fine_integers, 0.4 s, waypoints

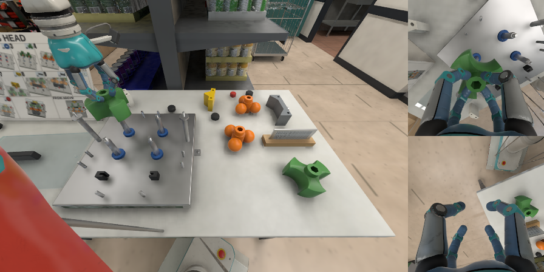R 381 -339 1015, -1 0 -100, 62 79 0, 54, tips 0 -34 123, 33 0 123, 0 34 123, -34 0 123. L 282 424 1011, 1 0 -100, 57 -82 0, 26, tips 0 20 121, 21 0 122, 0 -20 122, -21 0 122. Base. Head 30 50. Camera 142 39 1211, 56 32 -77, 50 -87 0
38100,-33931,101464,-10252,-29614,-41,5435,0,-3406,12290,3341,0,12314,0,3369,12333,-3376,0,12323,28224,42399,101104,29948,9397,112,2633,0,2006,12149,2093,0,12220,0,-1967,12165,-2121,0,12168,0,0,0,5253,8723

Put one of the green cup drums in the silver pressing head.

38093,-33944,101466,-10253,-29613,-39,5410,0,-3408,12286,3366,0,12307,0,3378,12256,-3332,0,12315,28310,42334,100598,29758,9994,99,1133,0,806,11549,43,200,11172,-100,-270,11317,-172,200,11119,1,1,4,5223,8723
